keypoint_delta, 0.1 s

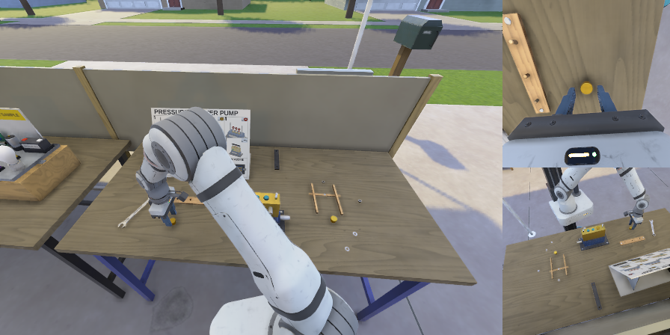R -310 665 442, 0 100 0, -8 0 -100, 41. Base. Camera 703, 0 67 74, 100 0 0

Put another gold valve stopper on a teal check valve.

R500505500 B500500500
